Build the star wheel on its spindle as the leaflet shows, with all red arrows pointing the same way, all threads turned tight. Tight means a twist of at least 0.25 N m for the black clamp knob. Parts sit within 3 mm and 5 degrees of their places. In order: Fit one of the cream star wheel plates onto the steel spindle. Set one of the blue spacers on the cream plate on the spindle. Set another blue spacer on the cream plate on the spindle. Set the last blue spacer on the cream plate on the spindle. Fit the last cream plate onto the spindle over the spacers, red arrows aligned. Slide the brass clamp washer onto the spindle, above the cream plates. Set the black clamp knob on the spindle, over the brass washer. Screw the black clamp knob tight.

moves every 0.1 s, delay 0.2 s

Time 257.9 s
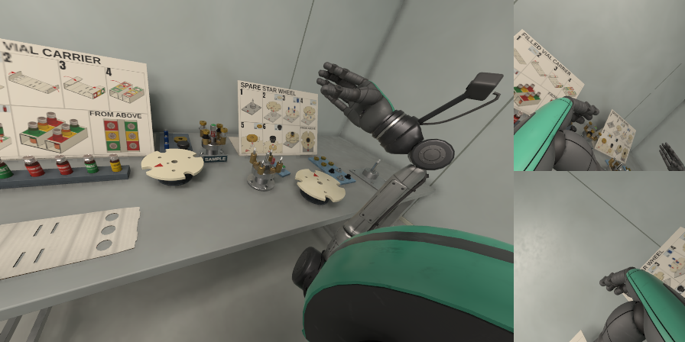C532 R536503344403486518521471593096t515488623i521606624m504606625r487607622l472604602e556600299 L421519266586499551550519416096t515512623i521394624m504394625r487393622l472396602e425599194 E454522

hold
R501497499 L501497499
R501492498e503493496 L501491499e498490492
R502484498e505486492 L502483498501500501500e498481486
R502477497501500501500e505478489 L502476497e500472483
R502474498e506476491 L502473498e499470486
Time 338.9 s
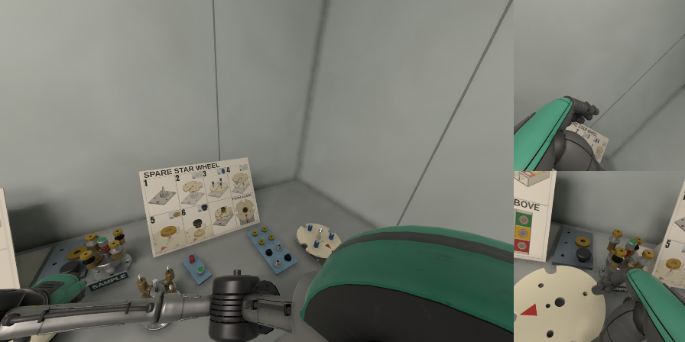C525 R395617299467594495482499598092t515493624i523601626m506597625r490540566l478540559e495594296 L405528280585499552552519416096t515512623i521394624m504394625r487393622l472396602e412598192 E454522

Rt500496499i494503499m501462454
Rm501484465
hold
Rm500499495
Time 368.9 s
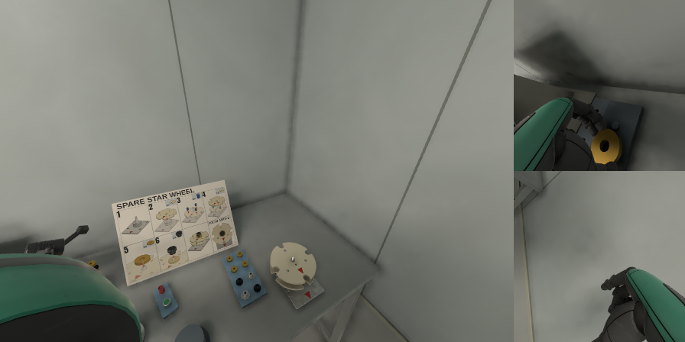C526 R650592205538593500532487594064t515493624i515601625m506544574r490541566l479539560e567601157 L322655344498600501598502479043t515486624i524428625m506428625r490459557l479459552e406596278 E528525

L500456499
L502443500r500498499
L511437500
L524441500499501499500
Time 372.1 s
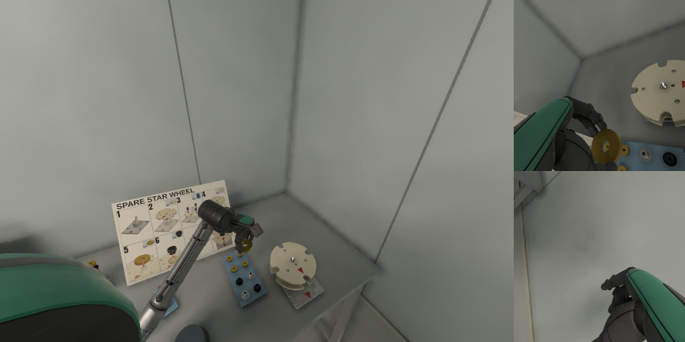C526 R650592205538593500532487594064t515493624i515601625m506544574r490541566l479539560e567601157 L497620351500600501454501411043t515486624i524428625m506428625r490457556l478459551e440614275 E528525

L565515504e531494521
L558517504e524492521
L542519503e513493517
L526519502e507495509
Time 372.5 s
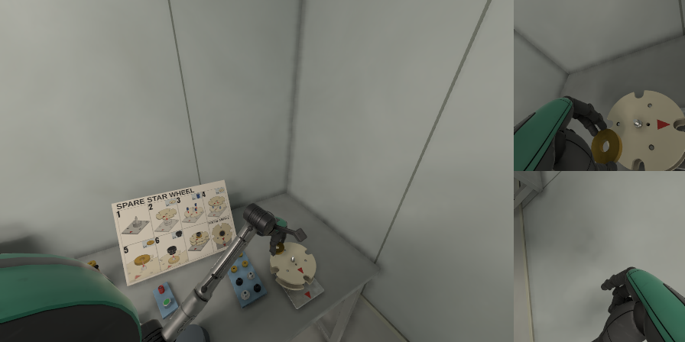C526 R650592205538593500532487594064t515493624i515601625m506544574r490541566l479539560e566601157 L523626353500600501452501412043t515486624i524428625m506428625r490457556l478459551e453612282 E528525

L512513501
hold
hold
hold
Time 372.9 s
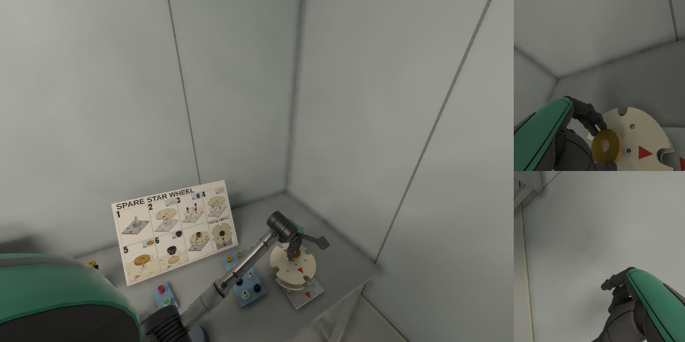C526 R650592205538593500532487594064t515493624i515601625m506544574r490541566l479539560e566601157 L532632354500600502453502412043t515486624i524428625m506428625r490457556l478459551e455611285 E528525

hold
L500502502
L499505504
L499511503
L500516501
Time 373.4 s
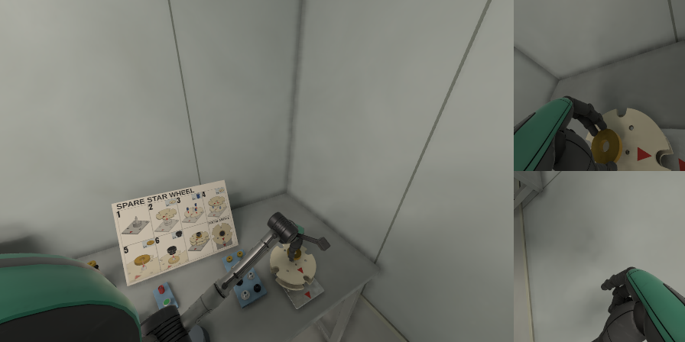C526 R650592205538593500532487594064t515493624i515601625m506544574r490541566l479539560e566601157 L532633354501600502452502412043t515486624i524428625m506428625r490457556l478459551e455611285 E528525

L500516499
L500512500
L500507500
L500505500
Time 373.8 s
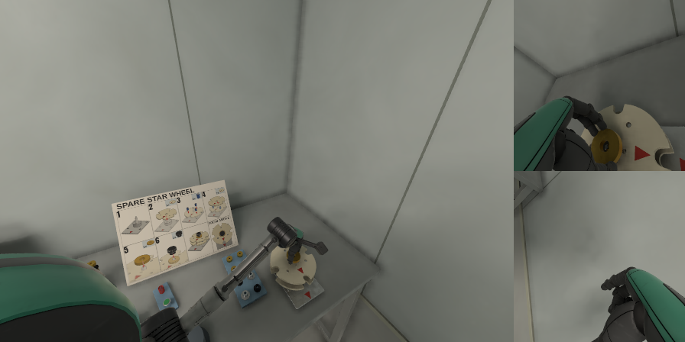C526 R650592205538593500532487594064t515493624i515601625m506544574r490541566l479539560e566601157 L532639355501600502452502412043t515486624i524428625m506428625r490457556l478459551e454611283 E528525

L500504500
L500504500
hold
L500501500
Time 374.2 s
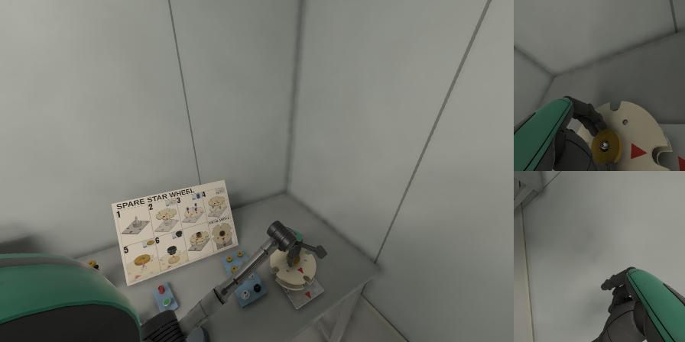C526 R650592205538593500532487594064t515493624i515601625m506544574r490541566l479539560e567601157 L532641355501600502452502412043t515486624i524428625m506428625r490457556l478459551e454612283 E528525

hold
hold
hold
Lt500495500i499503500m500502500
Lt500501500i500501500m500501500
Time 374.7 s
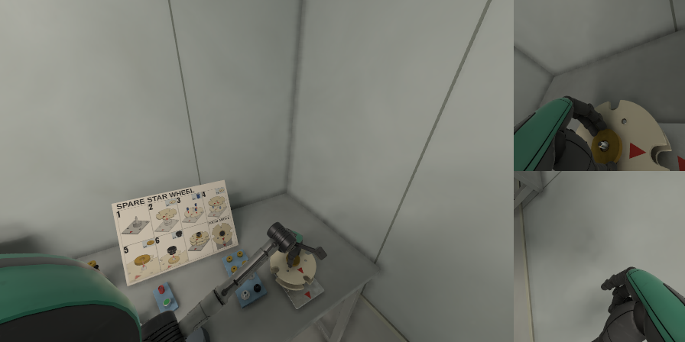C526 R650592205538593500532487594064t515493624i515601625m506544574r490541566l479539560e567601157 L532642355501600502452502412043t515486624i524428625m506428625r490457556l478459551e454612283 E528525

Li500499500m500499500
Lt500501500i500498500m500498500
L500499500t500502500i500497500m500497500
Lt500503500i500497500m500497500
L500499500t500507500i500489500m500489500r500502504l500501502
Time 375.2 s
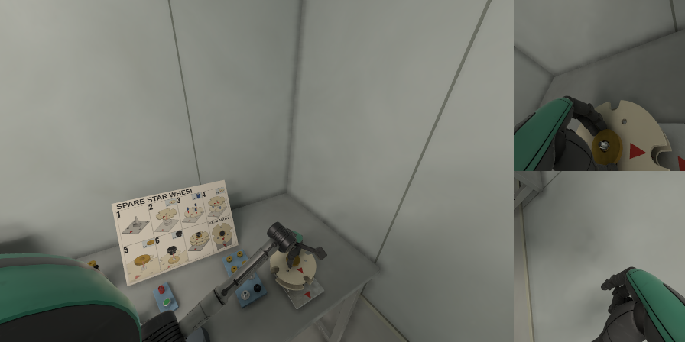C526 R650592205538593500532487594064t515493624i515601625m506544574r490541566l479539560e567601157 L532642355501600502452502412048t515489625i524426626m506426625r490457556l478459551e454612283 E528525

L499496500t500509500i500486500m500486500l501503503
L494482501t500506500m500488500r500502507l501502505
L486467502501500499500t500501500
L469460504505500497500
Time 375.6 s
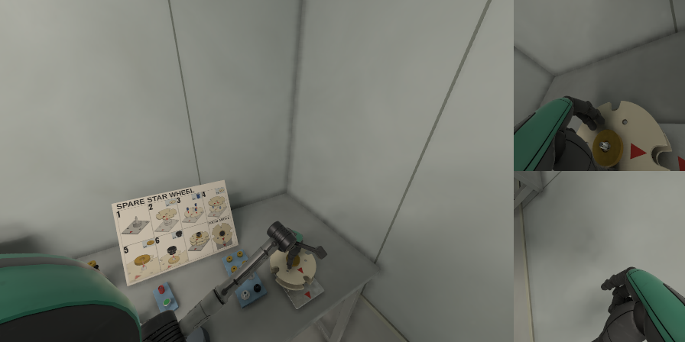C526 R650592205538593500532487594064t515493624i515601625m506544574r490541566l479539560e566601157 L532639355501600502453502412069t515497625i524412626m506413626r490459560l479461555e453612283 E528525

L453462505508501495500r500500502l500500502
L440467507510500495500r500500502
L436472507510500496500r500500502l500500502
R499499500 L435478507509500498500r500500502
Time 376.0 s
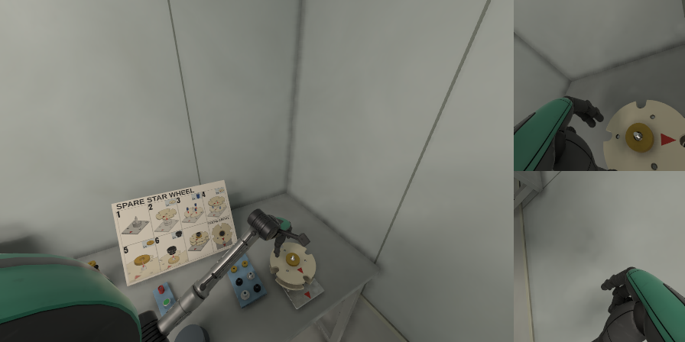C526 R650592205538593500532487594064t515493624i515601625m506544574r490541566l479539560e566601157 L515624357507599512453513413070t515496625i524411626m506411626r490459564l479461558e440611281 E528525

L435481507509500500500l500500501
L434483506508500501500
L433485505507499502500
L433486504505499503500
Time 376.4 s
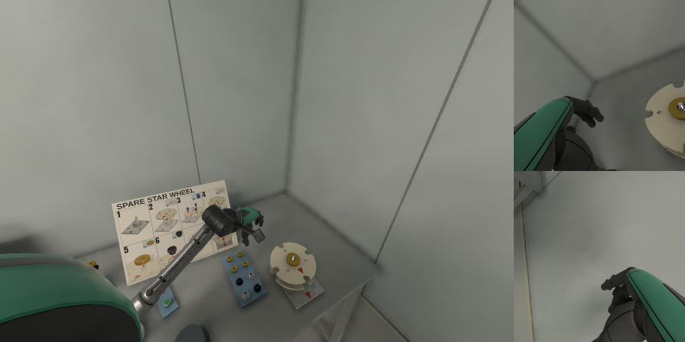C526 R649592205538593500532487594064t515493624i515601625m506544574r490541566l479539560e566601157 L489615360508597524453525415070t515496625i524411626m506411626r490459566l478461559e419607272 E528525

L433488502504499504500
L433489501502498505500
L433490500501496505500
L433490498500493504500
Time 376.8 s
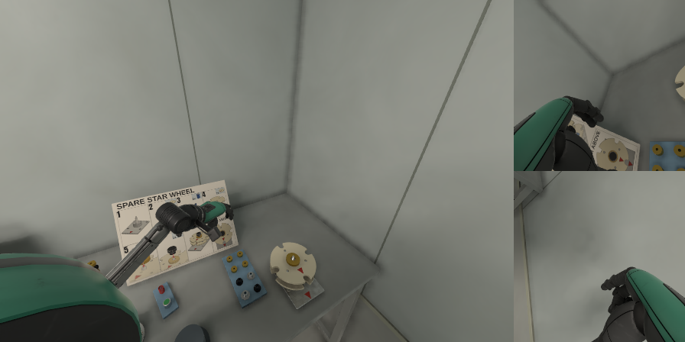C526 R650592205538593500532487594064t515493624i515601625m506544574r490541566l479539560e567601157 L462610362504595530453528416070t515496625i524411626m506411626r490459566l478461559e405600261 E528525

L432492496499491504500
L432493493499489503500
L432494492499487502500
L432494490499485502500
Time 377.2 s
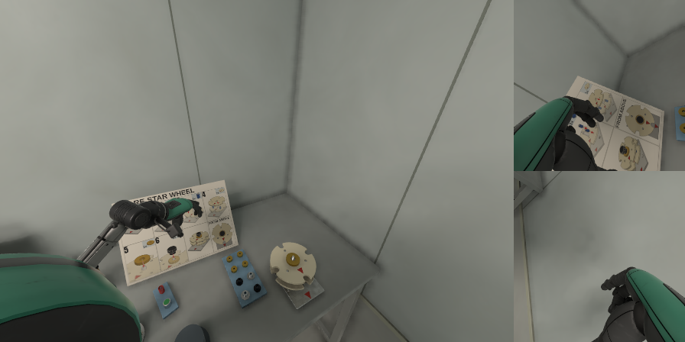C526 R650592205538593500532487594064t515493624i515601625m506544574r490541566l479539560e567601157 L435606360496595530461526412070t515496625i524411626m506411626r490459566l478461559e401597251 E528525

L433495488499484501500
L434496486499482501500
L434497484499481500500
L434498483499480499500
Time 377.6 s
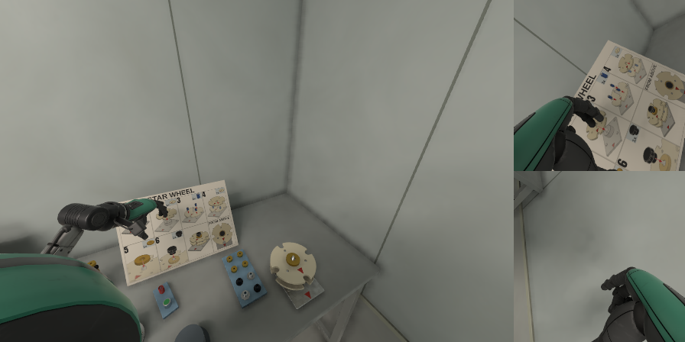C526 R650592205538593500532487594064t515493624i515601625m506544574r490541566l479539560e567601157 L408604355489596528480525405070t515496625i524411626m506411626r490459566l478461559e402597242 E528525

L434499481499479498500
L434500480498478498500
L435502479497477496500
L435504478496477495500
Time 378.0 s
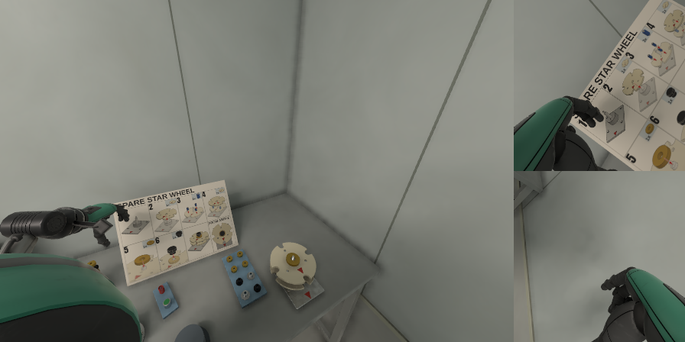C526 R649592205538593500532487594064t515493624i515601625m506544574r490541566l479539560e566601157 L381603348484596522508524403070t515496625i524411626m506411626r490459566l478461559e403597238 E528525

L436506478495478494500
L436510477493481493500
L437516477492484492500
L441525478492490491500
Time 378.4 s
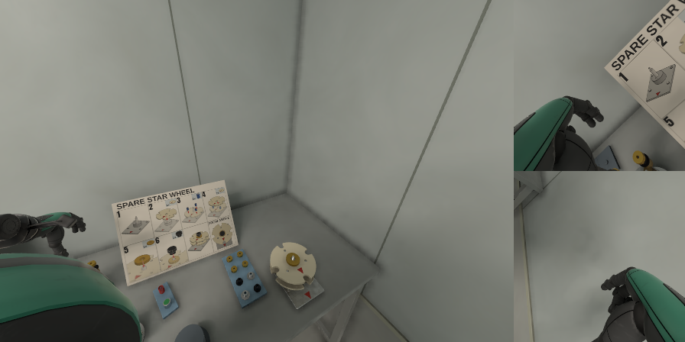C526 R649592205538593500532487594064t515493624i515601625m506544574r490541566l479539560e566601157 L355606338488599512538515409070t515496625i524411626m506411626r490459566l478461559e401595240 E528525

L447535481492496491500
L460548486494500494500
L475559491497500497500
L489563496499500499500
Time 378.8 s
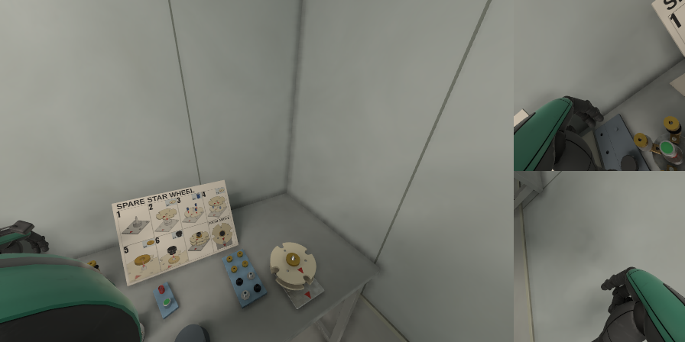C526 R650592205538593500532487594064t515493624i515601625m506544574r490541566l479539560e567601157 L335619330499600501546501411070t515496625i524411626m506411626r490459566l478461559e396591244 E528525

L497560499
L501548501
L502536501
L501519501
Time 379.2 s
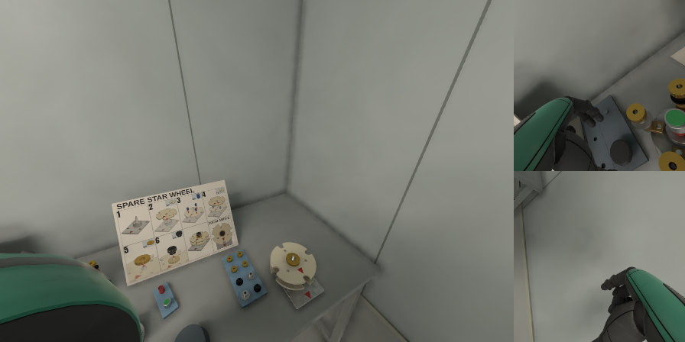C526 R650592205538593500532487594064t515493624i515601625m506544574r490541566l479539560e567601157 L332642328501600500547500411070t515496625i524411626m506411626r490459566l478461559e400595246 E528525

L501508500
hold
hold
hold
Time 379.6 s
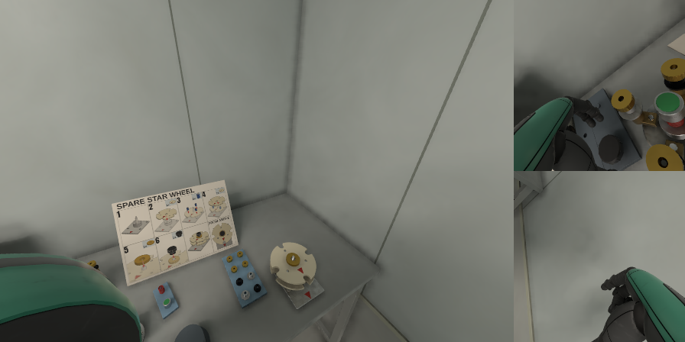C526 R650592205538593500532487594064t515493624i515601625m506544574r490541566l479539560e567601157 L332647328500600500547500411070t515496625i524411626m506411626r490459566l478461559e401597247 E528525

hold
L498507500t500498500i500501500m500503500
L497514499500499500500t500493500i500507500m500508500
L498516499t500489500i500511500m500512500
L499512500t500490500i500511500m500512500
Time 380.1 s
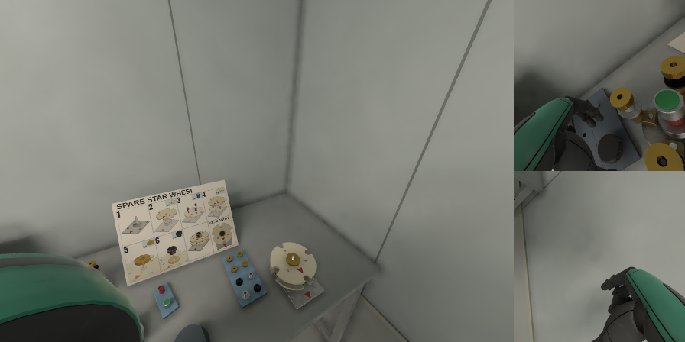C526 R649592205538593500532487594064t515493624i515601625m506544574r490541566l479539560e567601157 L331649328500600500547500412065t515494625i524413626m506414626r490459566l478461559e401597248 E528525

L500508500t500490500i500511500m500512500
Lt500491500i500506500m500506500
Lt500492500i500506500m500505500
L500500500t501495499i499505499m500504499
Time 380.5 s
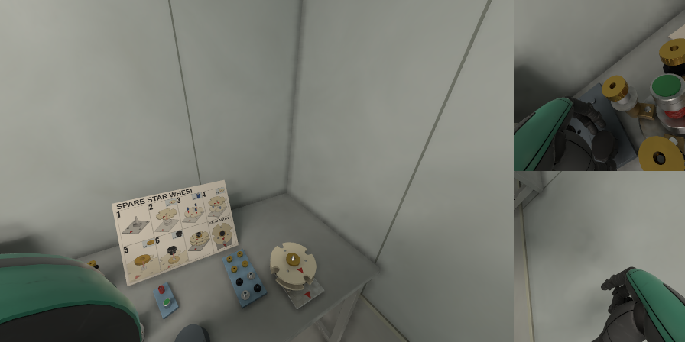C526 R650592205538593500532487594064t515493624i515601625m506544574r490541566l479539560e567601157 L331653328500600500547500412040t515482625i524426626m506428626r490459566l478461559e401597249 E528525

Lt502479494i498512497m500513495r500500498l501500498
Lt503465487i498519494m500520491r500500497
Li498517495m500518493l501499497
L500498500t503465488i498518495m499520493r500500497
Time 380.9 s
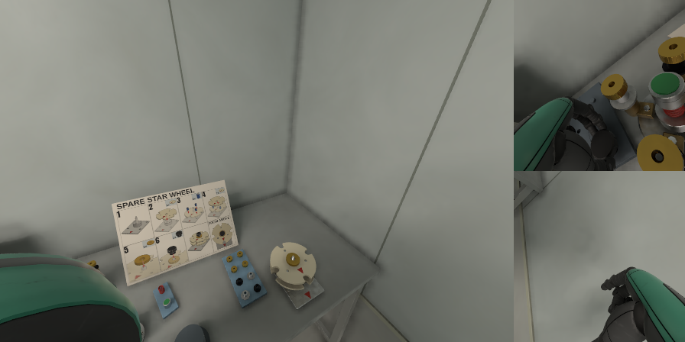C526 R650592205538593500532487594064t515493624i515601625m506544574r490541566l479539560e567601157 L331653328500600500547500412035t516479624i524430625m506430625r490459564l479461558e401597249 E528525

L500488500t502467490i498517496m499519494r500500497l501499498
L500475500t502471491i498515496m499517494l500500498
L500456500t501476494i499512498m500513496r500500497l500500498
L500441500t501483496i499508498m500510497l500500498
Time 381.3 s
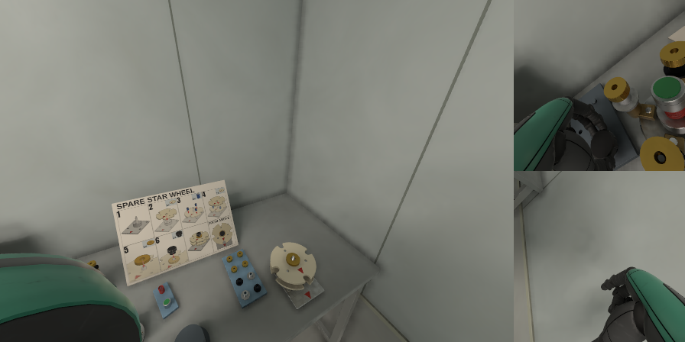C526 R650592205538593500532487594064t515493624i515601625m506544574r490541566l479539560e567601157 L331649328500600500547500412034t515479624i524431625m506430625r490460561l479460555e401597248 E528525

L500432500t500488498i499506499m500508498r500499497l500499498
L503431501500500500500t500491498i499504499m500507498r500499497l500499498
L516438505502499502500t500493499i499503500m500505499
L533449509504497504500r499499499l500499499
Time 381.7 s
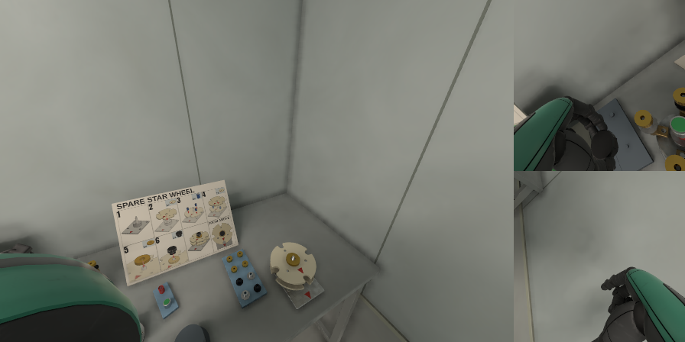C526 R650592205538593500532487594064t515493624i515601625m506544574r490541566l479539560e567601157 L331624328500600500547500412036t515481624i524430625m506430626r490459558l479459552e396592245 E528525

L550466513506494507500t500487498i499505499m500507498
L562480517508493508500t501484497i499507498m500509497r500498499e520518483
L568491519509493507500i499506498r500499499
L564495518509494505500t501485497m500508497
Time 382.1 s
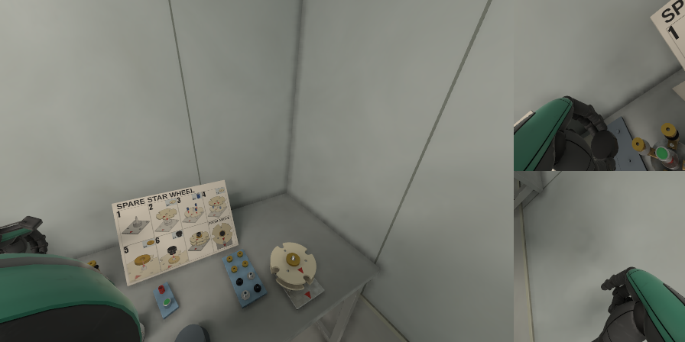C526 R650592205538593500532487594064t515493624i515601625m506544574r490541566l479539560e567601157 L349609333490599508553512416036t515481624i524431626m506430626r490458557l478458551e401595239 E528525

L542498512506496502500t501484497
L517499506t501482497i499507499m500509497
Lt501480495i499508498m500510496
Lm500511496
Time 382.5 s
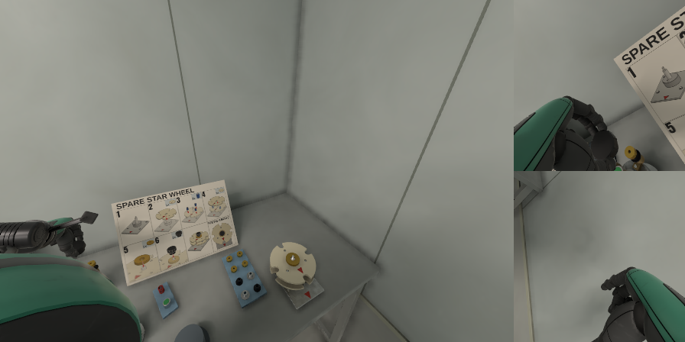C526 R649592205538593500532487594064t515493624i515601625m506544574r490541566l479539560e566601157 L366607338485598516557522421035t515481624i524431625m506430626r490457556l478458551e407601237 E528525

L499500500500500500500t501482496m499510496
Lm499510497
Lt501481496
L515500504502499500500t501479495m500511496
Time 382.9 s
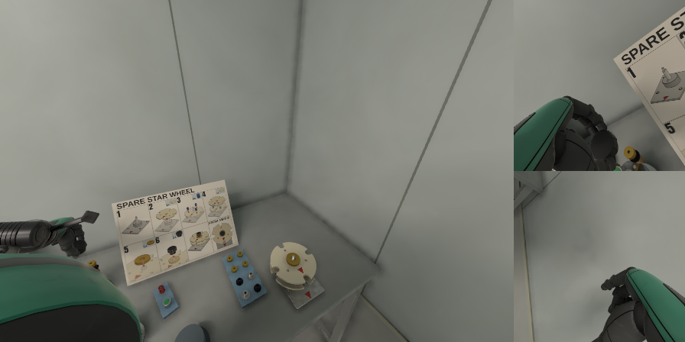C526 R650591205538593500532487594064t515493624i515601625m506544574r490541566l479539560e567601157 L366607339485598515557521421035t515481624i524431625m506430625r490457556l478458551e408601237 E528525

L539501510505497501500
L559501516507495500500
L567501518507495499500
L569502517506495497500
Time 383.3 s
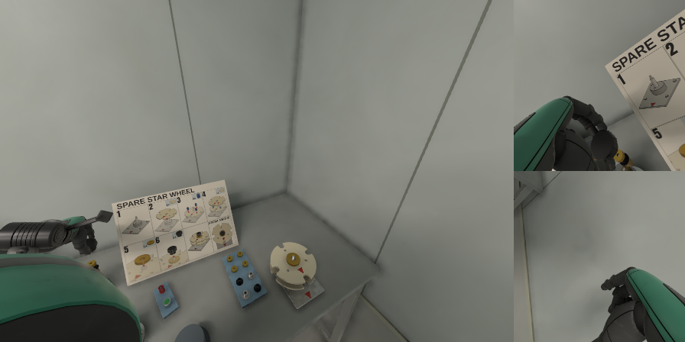C526 R650591205538593500532487594064t515493624i515601625m506544574r490541566l479539560e567601157 L379608342484597520560526424035t515480624i524431625m506430625r490457556l478458551e413605238 E528525

L568504516505496495500e519513515
L567505515504497494500
L566505514502497494500
L567505513502497494500
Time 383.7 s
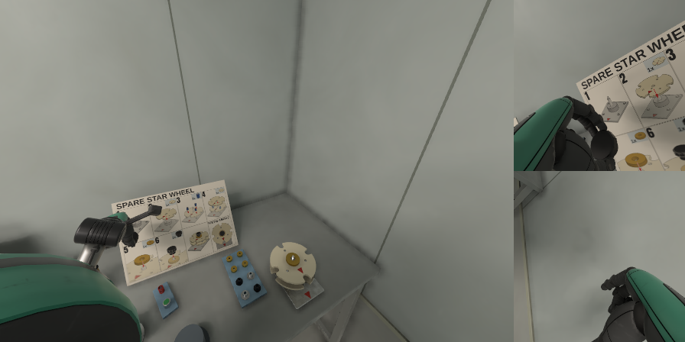C526 R649591205538593500532487594064t515493624i515601625m506544574r490541566l479539560e566601157 L406609349487595527565528430035t515480624i524431625m506430625r490457556l478458551e421611244 E528525

L568505511502498493500
L568506510501499493500e525508522
L568506508500499493500e523506523
L568507507500499493500e517503525
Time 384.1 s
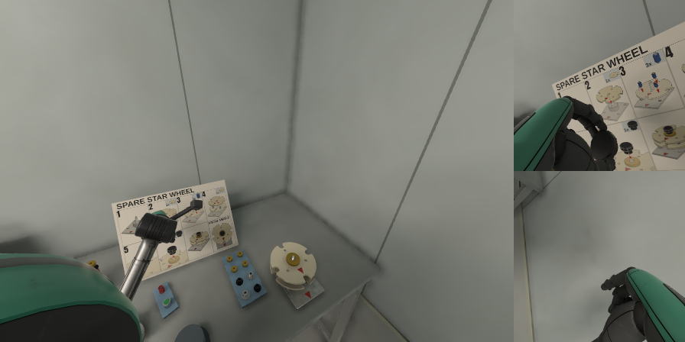C526 R649591205538593500532487594064t515493624i515601625m506544574r490541566l479539560e566601157 L434611354494595529570525433035t515480624i524431625m506430625r490457556l478458551e431615253 E528525

L568507506500500493500e518503525
L568508504499500494500e525503524
L569508503497501494500e524500528
L569509502496501495500e527498528
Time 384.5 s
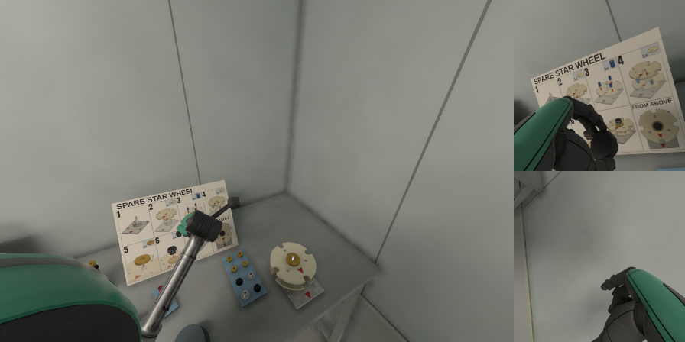C526 R650592205538593500532487594064t515493624i515601625m506544574r490541566l479539560e567601157 L461614356502596529573519434035t515480624i524431625m506430625r490457556l478458551e440616263 E528525

L568509501495501496500e535497525
L568511500493501497500e545496521
L569511499491501498500
L569512499490501500500t500480495l500500499
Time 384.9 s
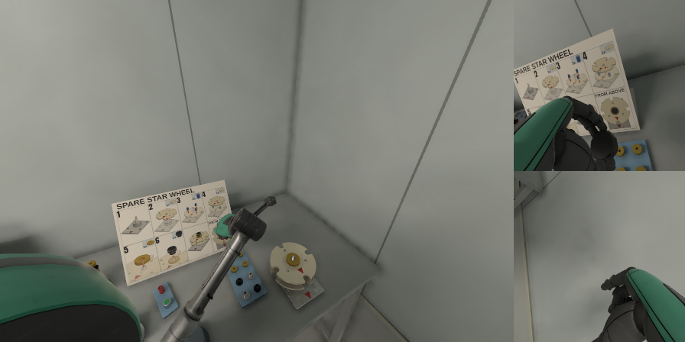C526 R650592205538593500532487594064t515493624i515601625m506544574r490541566l479539560e567601157 L489618356507597523573510433035t515480624i524431625m506430625r490457556l478458551e453615273 E528525

L569512498490501501500e548483521
L567514497489501503500e538478530
L562515498490501504500e532473535
L550517499492500504500e525475530
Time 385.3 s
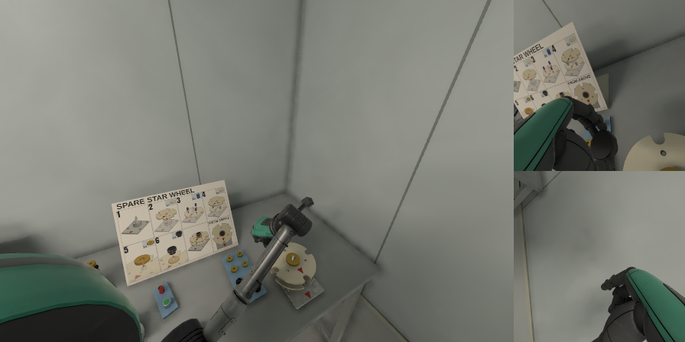C526 R649592205538593500532487594064t515493624i515601625m506544574r490541566l479539560e566601157 L516624355505599509573502431035t514480624i524431625m506430625r490457556l478458551e472609282 E528525

L534518499494500503500e517481519
L518516499e509490510
L507508500
hold
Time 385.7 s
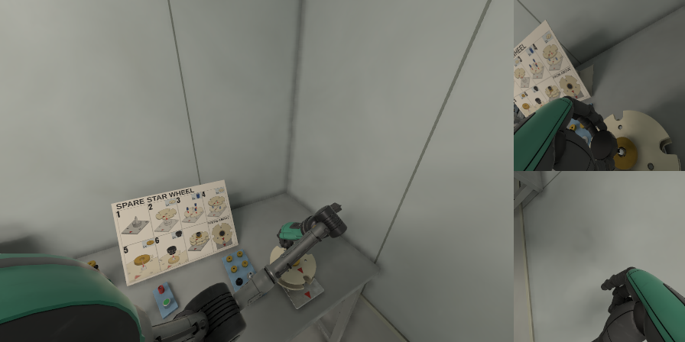C526 R649592205538593500532487594064t515493624i515601625m506544574r490541566l479539560e566601157 L531631354499600500573501431035t514480624i524431625m506430625r490457556l478458551e480601291 E528525

hold
hold
hold
L499502501
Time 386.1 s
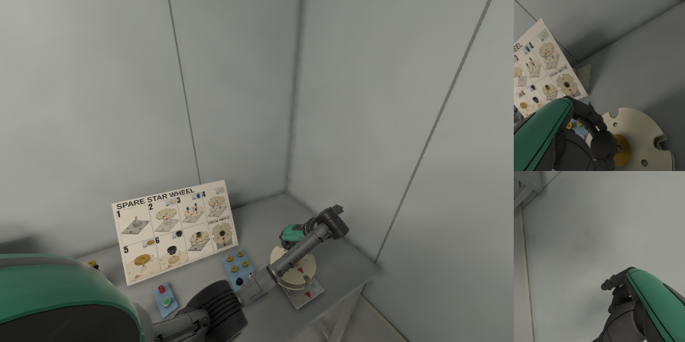C526 R649591205538593500532487594064t515493624i515601625m506544574r490541566l479539560e567601157 L532631354500600500573500431035t514480624i524431625m506430625r490457556l478458551e480601291 E528525

L498504501e495499504
L498505501e494499506
L499504501e495499505
L500505500e497500502
L500504500
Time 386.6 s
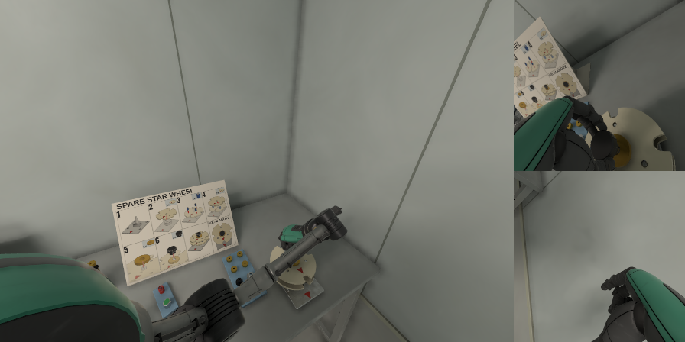C526 R649592205538593500532487594064t515493624i515601625m506544574r490541566l479539560e567601157 L531633354500600500573500431035t514480624i524431625m506430625r490457556l478458551e479600293 E528525

L500500500t502479495m500512496
Lt502478495i499509498
hold
L500500500
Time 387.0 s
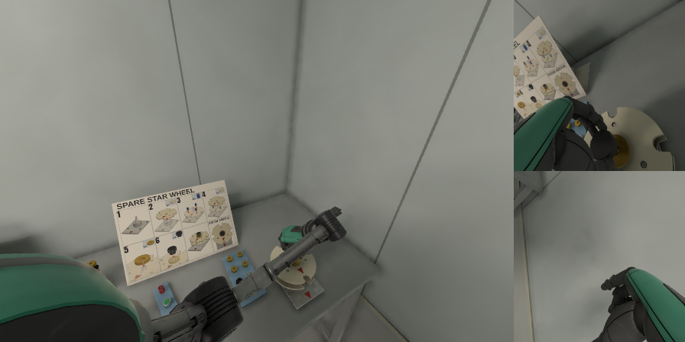C526 R650592205538593500532487594064t515493624i515601625m506544574r490541566l479539560e567601157 L531633355500600500573500431035t514480624i524431625m506430625r490457556l478458551e478600293 E528525

hold
hold
hold
hold
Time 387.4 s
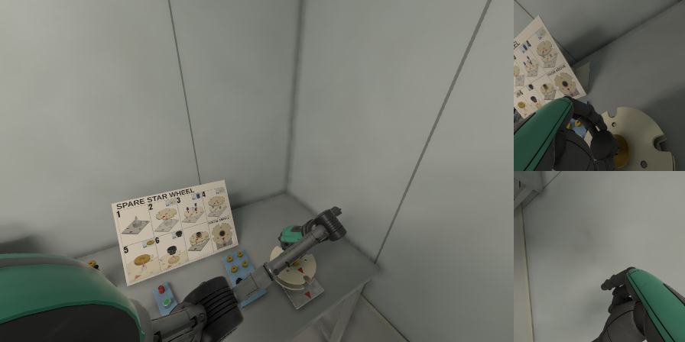C526 R649592205538593500532487594064t515493624i515601625m506544574r490541566l479539560e567601157 L531633355500600500573500431035t514480624i524431625m506430625r490457556l478458551e478600293 E528525

hold
L500501499
hold
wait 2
L500500501
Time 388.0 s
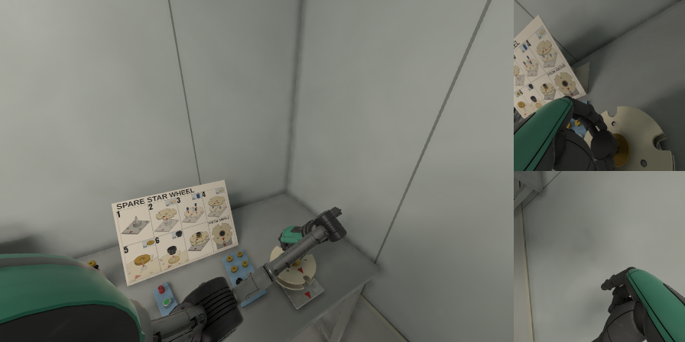C526 R649592205538593500532487594064t515493624i515601625m506544574r490541566l479539560e566601157 L531634354500600500573500431035t514480624i524431625m506430625r490457556l478458551e478600293 E528525

L500501501
L500501500
L500501500t502479495i499508498
L500501500
L500501500
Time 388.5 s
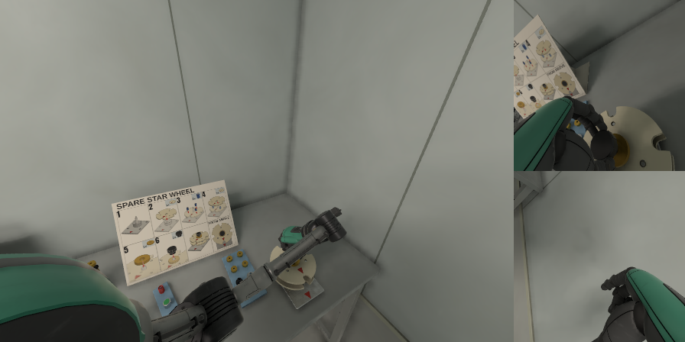C526 R649592205538593500532487594064t515493624i515601625m506544574r490541566l479539560e566601157 L531634354500600500573500431035t514480624i524431625m506430625r490457556l478458551e478600293 E528525

L499501500
L499502500
hold
L500501500
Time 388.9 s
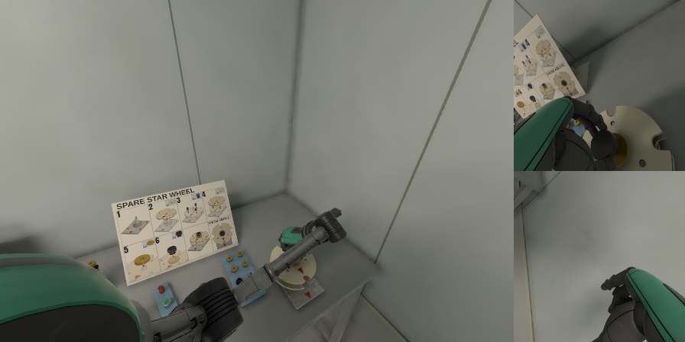C526 R649592205538593500532487594064t515493624i515601625m506544574r490541566l479539560e566601157 L531635354500600500573500431035t515481624i524431625m506430625r490457556l478458551e478601293 E528525

L500501500
L500501500
L499501501
L499502501
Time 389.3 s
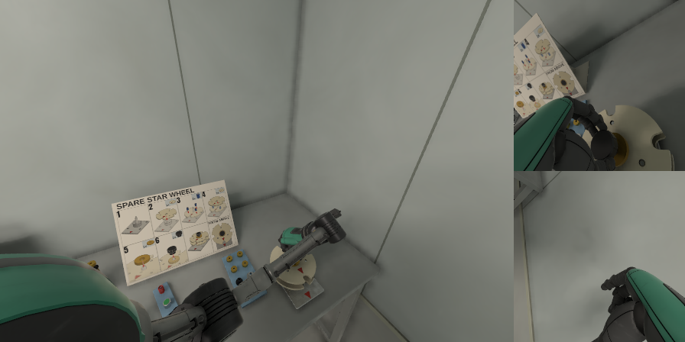C526 R649592205538593500532487594064t515493624i515601625m506544574r490541566l479539560e566601157 L531635354500600500573500431035t515481624i524431625m506431625r490457556l478458551e478601292 E528525

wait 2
Lt501477495m500512496
hold
L500501500
hold
Lt501478496
hold
L500500500
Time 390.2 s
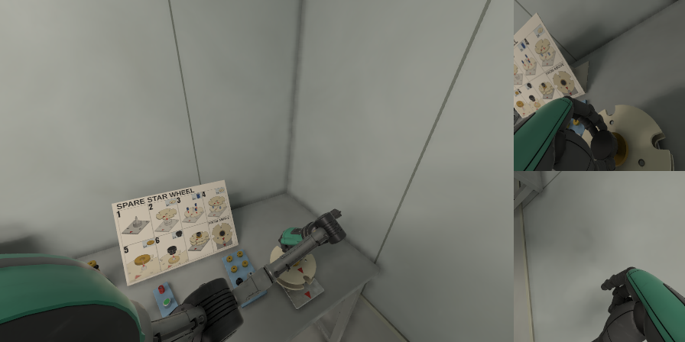C526 R649592205538593500532487594064t515493624i515601625m506544574r490541566l479539560e567601157 L532635354500600500573500431035t515481625i524431625m506431625r490457556l478458551e478601293 E528525

Lt501480496i499507499m499511496
L500499500t501481496i500506499
L500498500t501483496m500510496
L499499499t500484497i500505499m500509497
Lt500485497
L499500499t500486497i499504499
L499501500m500508497
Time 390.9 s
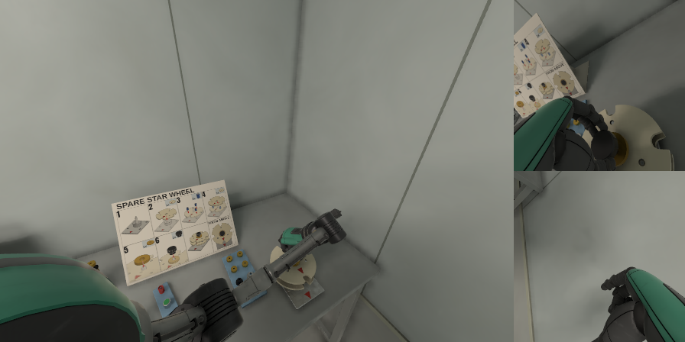C526 R649592205538593500532487594064t515493624i515601625m506544574r490541566l479539560e566601157 L531635354500600500573500431035t515481624i525431625m506431625r490457556l478458551e478601292 E528525

L500502500
L500502500t500482497i499506499m500509497
L500503500t501478495i499508498m500512496
Lt501475494i499509498m500513495
L499502500t501476494
L499500500t501477495
L499500501t501478495m499512496
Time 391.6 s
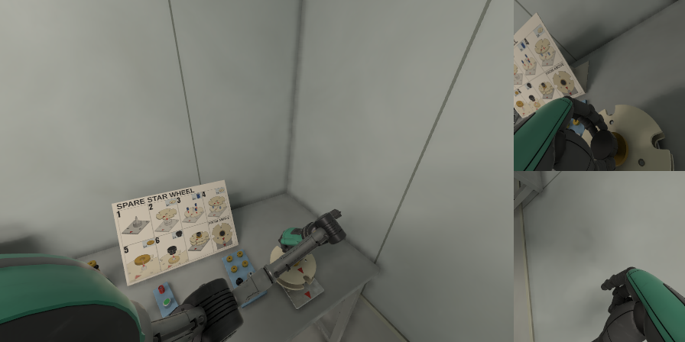C526 R649592205538593500532487594064t515493624i515601625m506544574r490541566l479539560e566601157 L531635354500600500573500431035t515481624i525431625m506431625r490457556l478458551e478601293 E528525

L500500502
L500501501t500479495i499507498m499511496
Lt501480496i499506499
L500502501m500510497
L499502501
